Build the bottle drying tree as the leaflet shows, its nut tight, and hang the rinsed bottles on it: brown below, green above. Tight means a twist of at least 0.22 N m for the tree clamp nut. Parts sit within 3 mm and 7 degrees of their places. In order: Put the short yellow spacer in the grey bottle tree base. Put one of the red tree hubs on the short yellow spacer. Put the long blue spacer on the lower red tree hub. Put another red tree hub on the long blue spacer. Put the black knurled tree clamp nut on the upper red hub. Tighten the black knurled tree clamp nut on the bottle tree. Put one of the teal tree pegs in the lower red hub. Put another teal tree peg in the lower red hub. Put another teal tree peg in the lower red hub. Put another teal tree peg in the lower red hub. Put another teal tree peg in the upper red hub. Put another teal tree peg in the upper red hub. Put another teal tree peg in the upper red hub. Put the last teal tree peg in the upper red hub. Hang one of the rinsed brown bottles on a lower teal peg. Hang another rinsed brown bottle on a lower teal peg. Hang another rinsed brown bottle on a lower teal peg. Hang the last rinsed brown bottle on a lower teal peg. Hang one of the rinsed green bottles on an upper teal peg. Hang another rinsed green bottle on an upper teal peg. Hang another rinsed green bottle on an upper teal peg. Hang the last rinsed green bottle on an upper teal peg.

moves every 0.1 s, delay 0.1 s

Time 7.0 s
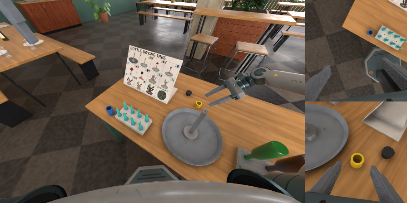C551 R591629356433574504506500600072e659550276 L405527321500600500600500507128e370472244

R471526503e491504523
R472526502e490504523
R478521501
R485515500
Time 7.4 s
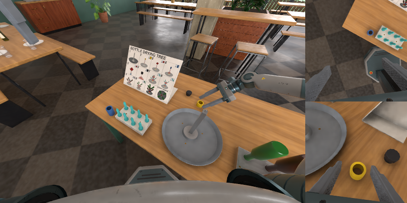C551 R583637357433574504506500600072e657552282 L405528321500600500600500506128e370472244

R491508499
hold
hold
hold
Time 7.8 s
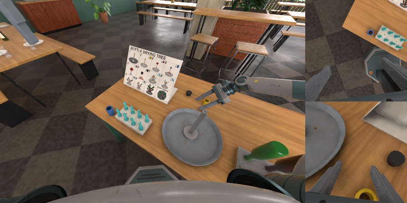C551 R579641357433574504506500600072e655552285 L405528321500600500600500506128e370472244

hold
R504494499
R509489499
R517480498
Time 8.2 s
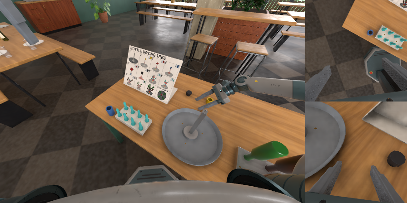C551 R580640357433574504506500600072e656552285 L405528321500600500600500507128e370472244

R525473499
R536472502
R546475507
R555483512499500500500
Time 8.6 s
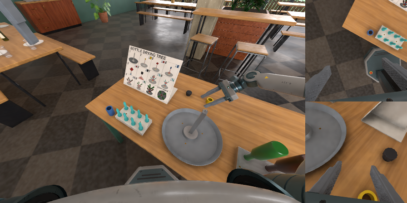C551 R588633358433574505506499600072e658551280 L405528321500600500600500506128e370472244

R560489515e497498504
R557494516
R550497515
R537498511
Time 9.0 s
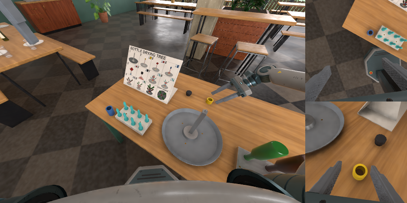C551 R607629362433574504506501600072e658550279 L405528321500600500600500507128e370472244

R525499508
R514499504
hold
hold
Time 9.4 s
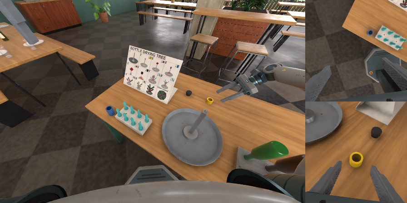C551 R615629365433574504506501600072e657551282 L405527321500600500600500506128e370472244

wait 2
R495501499
R490505499
R481512499
R473519499
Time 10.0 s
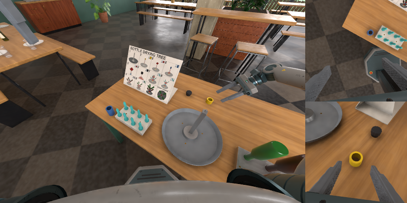C551 R615630365433574504506500600072e657551282 L405527321500600500600500506128e370472244

R470523499
R470524499
R477520500e495504509
R484514500e495502509
